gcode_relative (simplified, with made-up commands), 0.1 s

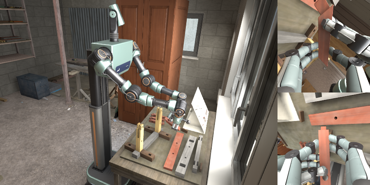R 595 -61 185, -12 43 -89, -11 -90 -42, 17, tips 0 -16 145, 12 17 146, -12 17 146. L 547 -56 212, -12 -89 -43, 54 -42 73, 18, tips 0 17 145, 12 -17 146, -12 -17 147. Base. Camera 781 -1169 915, -37 84 -40, 91 41 3

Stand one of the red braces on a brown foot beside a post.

T1 G91 G1 X0.0 Y0.0 Z0.0 A0.0 B0.0 C0.0 S1.7
T2 G91 G1 X0.0 Y0.0 Z0.0 A0.0 B0.0 C0.0 S18.8
T2 M100 (thumb) 0.0 10.0 3.2
T2 M100 (index) 0.0 -8.6 2.0
T2 M100 (middle) 0.0 -8.6 2.1
